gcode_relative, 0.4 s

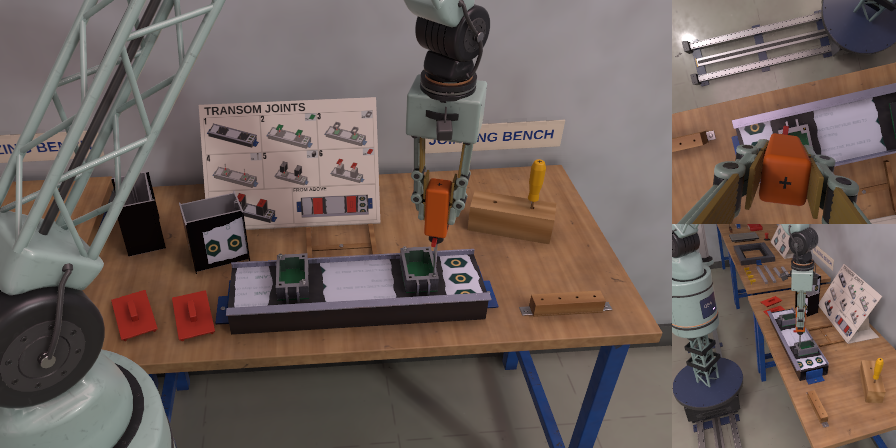R 733 -104 267, 0 0 -100, -38 93 0, 41. Base. Camera -130 -600 993, 60 52 -61, 64 -77 -3

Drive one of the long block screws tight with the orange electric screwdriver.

G91 G1 X0.0 Y0.0 Z0.0 A0.0 B0.0 C0.0 S31.7
